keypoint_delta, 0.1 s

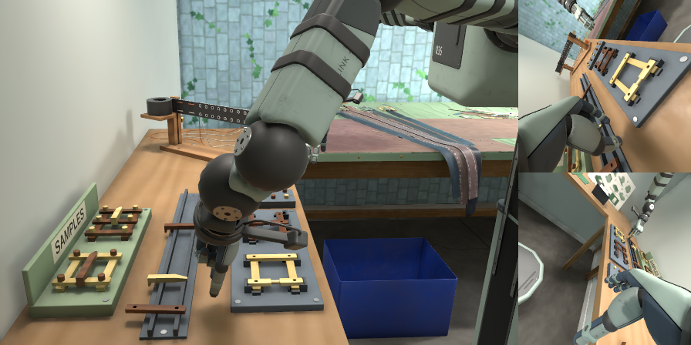R 144 331 1062, 1 100 0, -38 1 -92, 81, tips 13 -10 103, 18 89 104, 3 90 105, -11 90 102. L -58 352 547, -19 98 -1, 10 1 -99, 15, tips 13 -20 105, 13 -59 106, 5 -37 62, -8 -34 55. Base. Camera 399, 0 34 94, 100 -1 0

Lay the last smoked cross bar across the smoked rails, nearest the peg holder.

R500500500 L456502482495500497497500506t500500500i500500500m500500500r500500500 B500500500
